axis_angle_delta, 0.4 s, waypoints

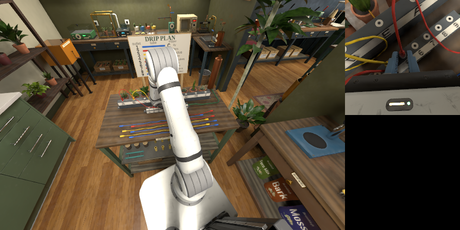R 636 -149 53, 40 -50 -76, -78 -63 0, 20. Base. Head -26 49. Camera -6 115 719, 59 -29 -75, -45 -90 0

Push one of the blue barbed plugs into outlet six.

position: -0.9 1.0 2.3; rotation: 0.07 0.07 1.00 0.5
base: 0.0 0.0 0.0
